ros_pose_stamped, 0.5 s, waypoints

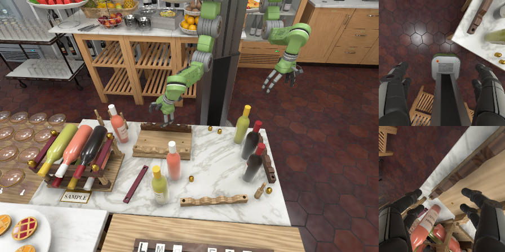R 264 -537 127, -32 -30 -90, 87 28 -40, 78, tips 19 -47 147, 18 47 147, -18 47 147, -18 -47 147. L 383 69 238, 0 0 -100, 0 -100 0, 126, tips 18 74 147, 18 -74 147, -18 -74 147, -18 74 147. Base. Camera 976 -662 809, -64 26 -73, 37 93 0
right_pose: {position: {x: 0.2636, y: -0.5370, z: 0.1275}, orientation: {x: -0.560, y: -0.798, z: 0.219, w: 0.045}}
right_gripper: {position: 0.0779}
right_thumb: {thumb_x: 0.0188, thumb_y: -0.0470, thumb_z: 0.1469}
right_index: {index_x: 0.0184, index_y: 0.0469, index_z: 0.1465}
right_middle: {middle_x: -0.0184, middle_y: 0.0468, middle_z: 0.1467}
right_ring: {ring_x: -0.0184, ring_y: -0.0467, ring_z: 0.1468}
left_pose: {position: {x: 0.3827, y: 0.0691, z: 0.2378}, orientation: {x: -1.000, y: 0.000, z: 0.001, w: 0.000}}
left_gripper: {position: 0.1261}
left_thumb: {thumb_x: 0.0184, thumb_y: 0.0740, thumb_z: 0.1466}
left_index: {index_x: 0.0184, index_y: -0.0741, index_z: 0.1465}
left_middle: {middle_x: -0.0184, middle_y: -0.0741, middle_z: 0.1465}
left_ring: {ring_x: -0.0184, ring_y: 0.0741, ring_z: 0.1465}
base: {forward: 0.0000, left: 0.0000, turn_left: 0.000}

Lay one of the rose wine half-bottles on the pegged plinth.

right_pose: {position: {x: 0.2606, y: -0.5669, z: 0.1300}, orientation: {x: -0.310, y: -0.884, z: 0.324, w: 0.129}}
right_gripper: {position: 0.0782}
right_thumb: {thumb_x: 0.0187, thumb_y: -0.0464, thumb_z: 0.1468}
right_index: {index_x: 0.0184, index_y: 0.0468, index_z: 0.1468}
right_middle: {middle_x: -0.0184, middle_y: 0.0468, middle_z: 0.1468}
right_ring: {ring_x: -0.0184, ring_y: -0.0468, ring_z: 0.1468}
left_pose: {position: {x: 0.3826, y: 0.0694, z: 0.2378}, orientation: {x: -1.000, y: 0.000, z: 0.000, w: 0.000}}
base: {forward: 0.0001, left: 0.0000, turn_left: 0.000}
